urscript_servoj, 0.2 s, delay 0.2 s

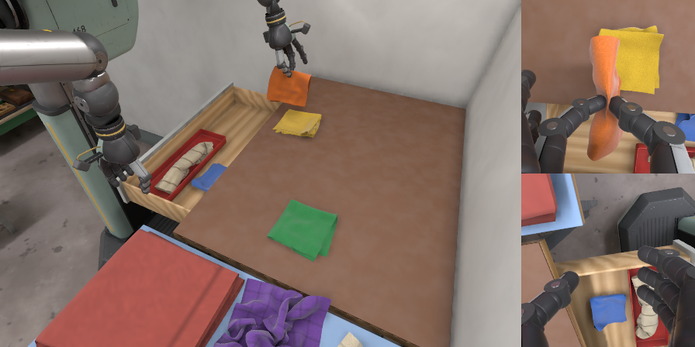R joints 105 44 -118 142 -71 -7 8, 324 -194 901, -1 -1 -100, -100 7 1, 60, tips 0 -39 145, 23 38 147, 0 38 147, -23 38 146. L joints 120 74 -123 126 -71 -11 -131, 481 372 967, 32 3 -95, 1 -100 -2, 1, tips 0 9 145, 23 -78 145, 0 -9 147, -23 -79 145. Torso joints 741. Base. Camera 844 -506 1429, -34 63 -70, 89 46 -2
servoj([1.8265, 0.7705, -2.0678, 2.4850, -1.2352, -0.1290, 0.1480]) # right
rq_move(135) # right
set_thumb([0.000, -0.039, 0.145]) # right
set_index([0.023, 0.038, 0.147]) # right
set_middle([0.000, 0.038, 0.147]) # right
set_ring([-0.023, 0.038, 0.146]) # right
servoj([2.0963, 1.2916, -2.1469, 2.1911, -1.2436, -0.1895, -2.2803]) # left
rq_move(254) # left
set_thumb([0.000, 0.009, 0.145]) # left
set_index([0.023, -0.078, 0.145]) # left
set_middle([0.000, -0.009, 0.147]) # left
set_ring([-0.023, -0.079, 0.145]) # left
set_torso([0.741])
set_base([0.000, 0.000, 0.0000])

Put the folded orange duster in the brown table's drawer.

servoj([1.8263, 0.7698, -2.0679, 2.4839, -1.2355, -0.1287, 0.1476]) # right
rq_move(133) # right
set_thumb([0.000, -0.040, 0.145]) # right
set_ring([-0.023, 0.038, 0.147]) # right
servoj([2.1277, 1.5457, -2.1280, 2.2940, -1.3500, -0.2458, -2.4173]) # left
rq_move(255) # left
set_thumb([0.000, -0.004, 0.138]) # left
set_middle([0.000, 0.014, 0.135]) # left
set_ring([-0.023, -0.080, 0.145]) # left
set_base([0.000, 0.000, 0.0004])
